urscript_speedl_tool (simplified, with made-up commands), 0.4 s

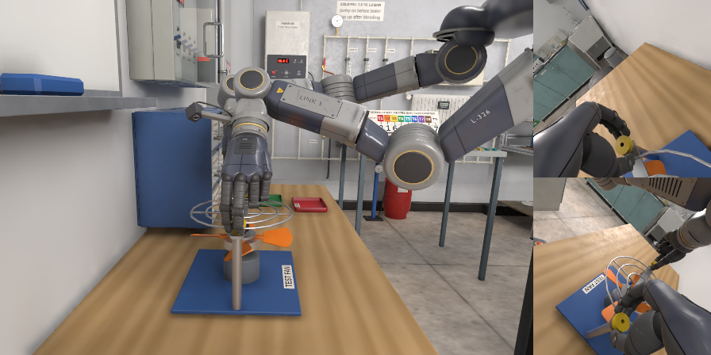R -41 193 808, 0 100 1, 24 0 -97, 24, tips 15 29 124, 24 66 125, 6 69 125, -10 42 56, -22 42 50. L -45 193 571, 0 100 0, 4 0 100, 25, tips 15 -27 124, 24 -66 125, 7 -68 126, -10 -43 56, -22 -42 51. Base. Camera 359, 0 21 98, 100 -2 0

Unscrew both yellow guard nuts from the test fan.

right: speedl(in_tool([0.003, 0.002, -0.001, -0.01, 0.00, 1.78]), a=5)
right: rq_move(176)
right: set_thumb([0.000, -0.004, 0.000])
right: set_index([0.000, 0.007, 0.000])
right: set_middle([0.000, 0.003, 0.000])
right: set_ring([0.000, 0.000, 0.000])
right: set_little([0.000, 0.000, 0.000])
left: speedl(in_tool([-0.002, 0.004, 0.000, -0.01, 0.00, 1.77]), a=5)
left: rq_move(168)
left: set_thumb([0.000, 0.006, 0.000])
left: set_index([0.000, -0.009, 0.000])
left: set_middle([0.000, -0.002, 0.000])
left: set_ring([0.001, 0.004, 0.014])
left: set_little([0.001, 0.005, 0.011])
set_base([0.000, 0.000, 0.000])
